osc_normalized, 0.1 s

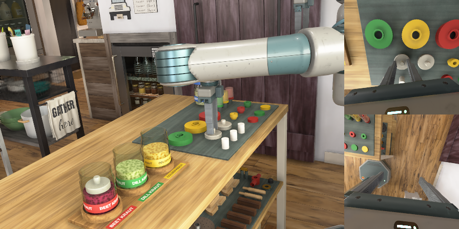R 348 -465 277, 0 0 -100, 0 -100 0, 128. L 510 155 42, 0 0 -100, 14 -99 0, 36. Base. Camera -35 1207 532, 53 -78 -34, -84 -53 -10

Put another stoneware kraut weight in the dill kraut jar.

[0.000, 0.000, 0.000, 0.000, 0.000, 0.000, -1.00, -0.004, -0.003, -0.002, 0.004, 0.004, 0.000, 0.87, 0.000, 0.000, 0.000]
